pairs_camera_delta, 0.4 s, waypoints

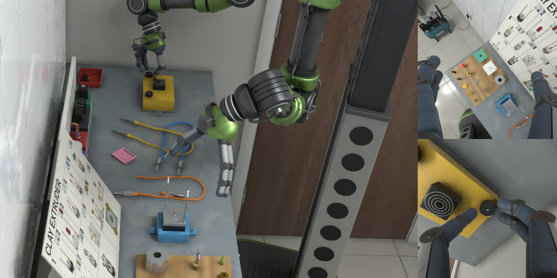R -198 -230 2270, -15 77 62, -75 -50 44, 29, tips 0 -23 145, 12 22 146, -12 23 146. L -29 72 1421, -43 89 12, -79 -44 43, 126, tips 0 75 145, 12 -74 147, -12 -74 147. Base. Camera 1281, 12 -79 -60

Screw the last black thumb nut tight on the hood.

R: position x=+0 y=-1 z=+1 rotation rx=+7.6 ry=-50.5 rz=-39.3 grip=+1 thumb thumb_x=+0 thumb_y=-1 thumb_z=+0 index index_x=+0 index_y=-1 index_z=-1 middle middle_x=+0 middle_y=+0 middle_z=+0 | L: position x=+0 y=+0 z=+0 | base forward=+0 left=+0 turn_left=+0.0
